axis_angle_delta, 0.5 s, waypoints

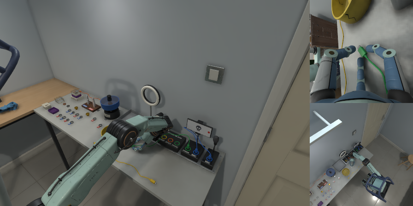R 506 115 19, -49 61 -62, 39 -47 -79, 31, tips 0 -24 146, 21 9 146, -21 9 146. Base. Camera -34 -437 818, 68 49 -54, 58 -82 -1

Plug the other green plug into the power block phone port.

position: 0.0 0.2 -1.2; rotation: -0.11 0.31 -0.94 0.7; gripper: 1.5; thumb: 0.0 0.8 0.0; index: -0.8 -0.2 0.1; middle: 0.7 -0.1 0.1
base: 0.0 0.0 0.0
